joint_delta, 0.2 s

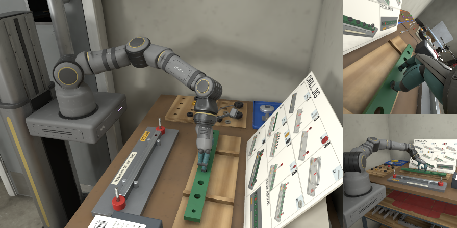R joints -26 75 -69 68 33 59 67, 580 -181 33, 0 0 -100, 0 -100 0, 23, tips 13 15 104, 13 64 106, 5 37 63. Torso joints 518. Base. Camera 666 -793 534, -25 84 -48, 96 26 -4

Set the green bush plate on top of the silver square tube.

R500500500500500500500494t500505501i500495500m500500500 B500500500
